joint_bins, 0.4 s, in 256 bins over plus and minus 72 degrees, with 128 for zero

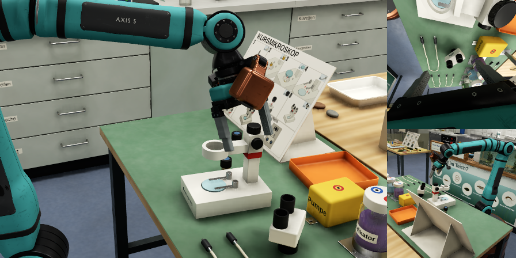R joints 42 -15 112 -21 69 59, 378 -385 221, -4 -41 -91, 100 -10 0, 110. Camera -392 -940 685, 66 61 -43, 69 -73 1

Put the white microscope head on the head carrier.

135 124 144 118 94 115 255
